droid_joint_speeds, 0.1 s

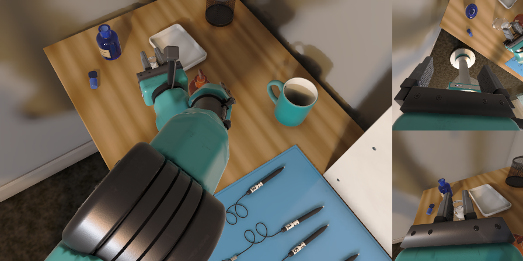R joints -1 63 78 104 50 31, 768 24 123, 53 84 -9, 85 -53 -1, 21. L joints -12 35 75 -20 75 18, 694 243 357, 0 0 -100, 0 -100 0, 94. Camera 420 -332 731, 38 25 -89, 58 -81 2

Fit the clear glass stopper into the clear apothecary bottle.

[0.01, 0.02, -0.01, 0.00, 0.01, -0.02, 0.85, 0.00, 0.00, 0.00, 0.00, 0.00, 0.00, 0.00]
